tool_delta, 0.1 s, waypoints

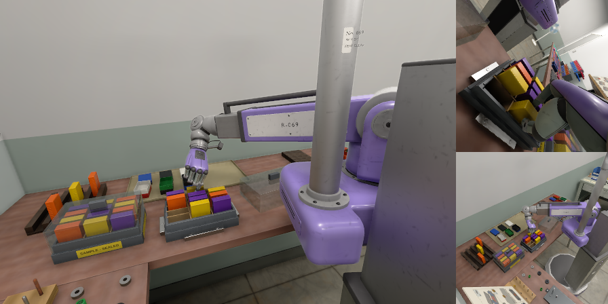R -129 353 653, -33 94 -13, 26 -4 -96, 3, tips 16 31 122, 16 65 123, 7 32 70, -8 29 64, -17 31 56. Base. Camera 441, -2 33 95, 100 5 0

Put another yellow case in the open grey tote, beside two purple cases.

R500499501500500500499t500500501i500499500m500500499r499500500l499500500 B500500500
